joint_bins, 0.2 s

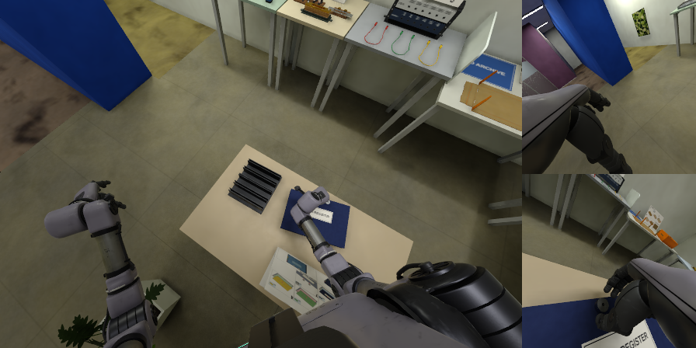R joints -12 0 77 -42 -64 96, 320 -366 844, -1 0 -100, 20 -98 0, 38, tips 15 21 124, 23 74 125, 5 73 125, -11 40 65, -27 38 59. L joints 15 23 96 10 -68 27, 575 432 1112, 14 -6 -99, -92 -39 -10, 96, tips 15 12 123, 26 -105 124, 5 -106 125, -16 -106 122, -40 -102 103. Torso joints 679. Base. Camera 212 -21 1766, 34 -14 -93, -37 -93 0

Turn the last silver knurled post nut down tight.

110 140 143 146 180 60 101 128 128 128 128 128 128 128 128 128 128 128 128 128 128 128 128 128 128 128 128 128 255 128 128 128 128 128 128 128 128 128 128 128 128 128 128 128 128 128 128 128
